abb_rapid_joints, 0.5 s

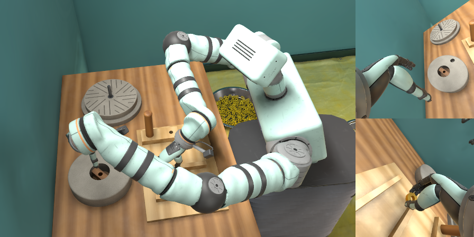R joints 136 23 -86 102 102 -94 128, 468 146 73, 0 0 -100, 97 22 0, 21, tips 12 20 105, 18 53 106, 4 55 106. L joints 124 58 -62 53 141 -103 8, 685 198 256, 0 0 -100, -60 80 0, 80, tips 13 7 104, 18 -86 105, 3 -85 105. Torso joints 79. Base. Camera 501 785 1012, -6 -67 -74, -100 9 0
T_ROB_R: MoveAbsJ [135.8,23.4,-85.7,102.0,102.5,-94.4,127.9], vmax, fine, tool0;
T_ROB_R: g_MoveTo 21.5;
T_ROB_R: Set_thumb [12.1,20.0,104.8];
T_ROB_R: Set_index [18.1,52.8,105.5];
T_ROB_R: Set_middle [3.7,55.3,105.5];
T_ROB_L: MoveAbsJ [123.6,58.4,-62.1,53.0,141.0,-103.3,7.5], vmax, fine, tool0;
T_ROB_L: g_MoveTo 79.9;
T_ROB_L: Set_thumb [12.8,6.9,104.3];
T_ROB_L: Set_index [17.7,-85.7,105.3];
T_ROB_L: Set_middle [3.3,-85.4,105.4];
Set_torso [79.1];
Set_base [0.0,0.0,0.0];

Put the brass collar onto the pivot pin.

T_ROB_R: MoveAbsJ [140.2,32.5,-78.2,99.7,113.2,-98.1,114.8], vmax, fine, tool0;
T_ROB_R: g_MoveTo 6.1;
T_ROB_R: Set_thumb [12.0,28.1,103.3];
T_ROB_R: Set_index [17.8,49.0,104.2];
T_ROB_R: Set_middle [3.3,50.5,103.7];
T_ROB_L: MoveAbsJ [123.4,58.2,-62.1,52.8,140.9,-103.2,7.4], vmax, fine, tool0;
T_ROB_L: g_MoveTo 79.7;
T_ROB_L: Set_thumb [13.0,6.0,104.5];
T_ROB_L: Set_index [17.7,-85.6,105.4];
T_ROB_L: Set_middle [3.2,-85.1,105.4];
